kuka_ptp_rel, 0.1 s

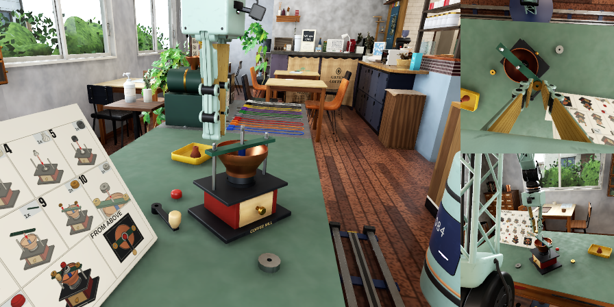R joints -9 23 120 0 37 -166, 639 95 226, 0 0 -100, 9 100 0, 25. Torso joints 145. Camera 503 674 380, 17 -93 -34, -98 -19 2

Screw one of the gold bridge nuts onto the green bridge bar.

PTP_REL {A1 0.07, A2 0.20, A3 0.10, A4 0.00, A5 -0.29, A6 -0.07}
GRIP(0.0)
